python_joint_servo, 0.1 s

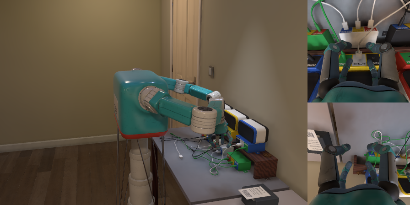R joints 43 84 -45 135 78 -81 11, 349 -331 215, 16 2 -99, 62 78 12, 55, tips 0 -34 123, 34 0 123, 0 34 123, -34 0 123. L joints 74 20 -71 78 63 -82 22, 516 28 148, 22 -2 -98, -64 75 -16, 49, tips 0 31 123, 31 0 123, 0 -32 123, -41 0 124. Torso joints 509. Base. Camera -276 -1568 816, 22 94 -27, 97 -23 -1
right.servo_j([0.748, 1.457, -0.793, 2.356, 1.363, -1.416, 0.185])
right.gripper.move(0.055)
right.move_thumb(0.000, -0.034, 0.123)
right.move_index(0.034, 0.000, 0.123)
right.move_middle(0.000, 0.034, 0.123)
right.move_ring(-0.034, 0.000, 0.123)
left.servo_j([1.285, 0.356, -1.238, 1.357, 1.106, -1.430, 0.387])
left.gripper.move(0.049)
left.move_thumb(0.000, 0.031, 0.123)
left.move_index(0.031, 0.000, 0.123)
left.move_middle(0.000, -0.032, 0.123)
left.move_ring(-0.041, 0.000, 0.124)
torso.move(0.509)
base.move(0.000, 0.000, 0.000)

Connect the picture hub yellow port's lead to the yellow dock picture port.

right.servo_j([0.748, 1.458, -0.793, 2.357, 1.363, -1.416, 0.186])
right.move_thumb(0.000, -0.035, 0.123)
right.move_middle(0.000, 0.035, 0.123)
left.servo_j([1.264, 0.396, -1.250, 1.519, 1.107, -1.465, 0.391])
left.gripper.move(0.048)
left.move_middle(0.000, -0.031, 0.123)
left.move_ring(-0.036, 0.000, 0.124)
